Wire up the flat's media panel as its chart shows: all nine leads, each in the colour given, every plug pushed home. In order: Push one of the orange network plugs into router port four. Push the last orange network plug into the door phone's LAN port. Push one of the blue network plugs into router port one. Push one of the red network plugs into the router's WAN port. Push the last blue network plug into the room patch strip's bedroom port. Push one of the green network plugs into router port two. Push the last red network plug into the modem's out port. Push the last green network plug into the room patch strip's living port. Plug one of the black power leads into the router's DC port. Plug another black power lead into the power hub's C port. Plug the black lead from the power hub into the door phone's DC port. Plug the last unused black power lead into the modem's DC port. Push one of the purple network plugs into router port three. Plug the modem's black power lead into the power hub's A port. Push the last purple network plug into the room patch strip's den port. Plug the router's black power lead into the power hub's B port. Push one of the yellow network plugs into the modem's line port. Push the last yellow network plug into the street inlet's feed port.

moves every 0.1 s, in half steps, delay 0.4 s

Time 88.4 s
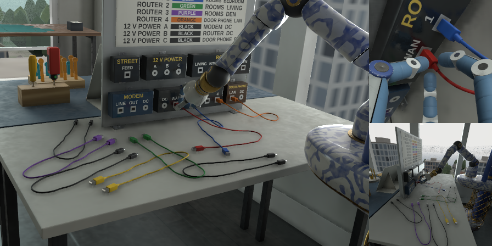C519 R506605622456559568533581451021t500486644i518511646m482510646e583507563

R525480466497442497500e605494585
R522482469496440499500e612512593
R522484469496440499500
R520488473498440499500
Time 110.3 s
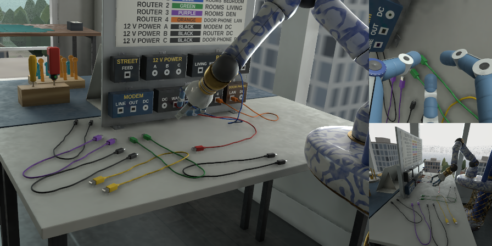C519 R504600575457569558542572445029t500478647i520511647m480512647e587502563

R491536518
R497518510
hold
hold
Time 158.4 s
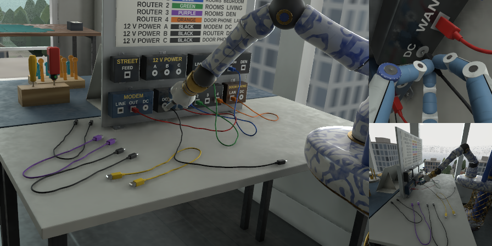C519 R494607617456561566533579449002t500497643i510505646m489505646e570515540

R498500508t500508495i466488473m534488473
R497500512m534489474
R496500515t500508496i467489475
R493500517
R492502519t500506497
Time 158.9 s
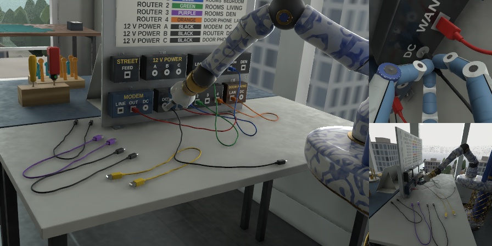C519 R494607617456561566533579449002t500497643i511505646m489505646e570515540

R490502520
R490504520t500514490i471484477m528484478
R496504515
Rm529484478
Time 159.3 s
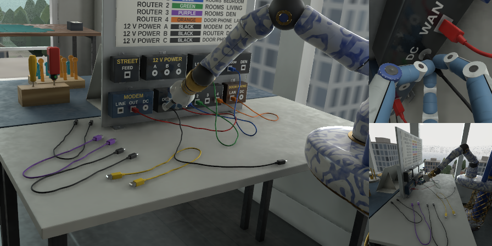C519 R493606618456561566534579449002t500498642i511506646m489506646e570515541

Rt500513491
Rt500512491i472485479m528485479
R500502508t500506496i486492492m515492492e495504494
R506502500t500499500i499500500m501500500e496500484
R507500498i501501500m500501500e500498487
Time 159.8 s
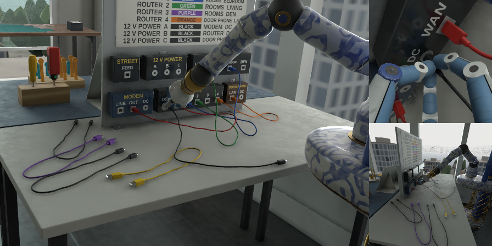C519 R492606619456561566534579449001t500499642i511506646m488506646e570516542

R505500497t500499500i501501500m500501500
R505502497t500498500i501501499m500501499
R506502495t500497500i502502500m499502499
R511492482500502500500t500485502i508505500m494506499
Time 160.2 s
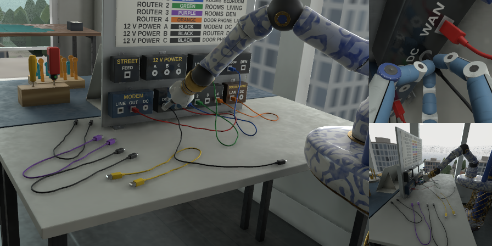C519 R493606618456561566533579449004t500497642i512506647m486506647e570516541

R520476468500504500500t500481503i507504500m493507499
R527462451498518499500t500486503i505503500m495504500e524454482
R537456438496538499500m499501501e528454491
R540460433495552496500t500499501
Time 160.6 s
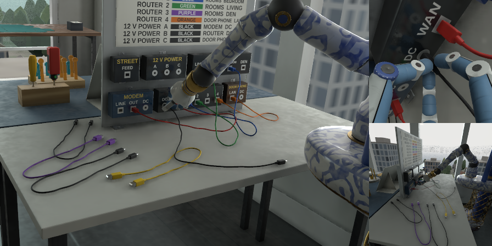C519 R494607617457561566533579449010t500494642i513507646m484507646e570515540

R540470435493556494500
R538480440493556496500
R539488445494558498500
R545494453495558496500
